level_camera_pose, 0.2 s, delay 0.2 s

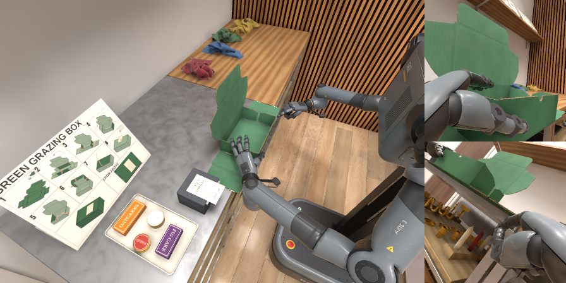R 398 837 915, -65 74 -15, -73 -67 -16, 0, tips 35 77 94, 30 110 121, 6 40 65, -13 37 59. L 168 716 575, 39 47 79, 57 55 -61, 86, tips 46 -21 125, 30 -117 118, 6 -130 118, -21 -141 100. Base. Camera 1555, 0 75 67, 100 1 0
R600709479435574485427433484000t500500500i500500500m500500500r500500500 L542679394539547579557555439086t500500500i500500500m500500500r500500500 B500500500

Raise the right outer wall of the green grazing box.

R594696480438577482426436479000t500500501m500500501r500500501 L542681394542546578560551438085t500499500r501509509
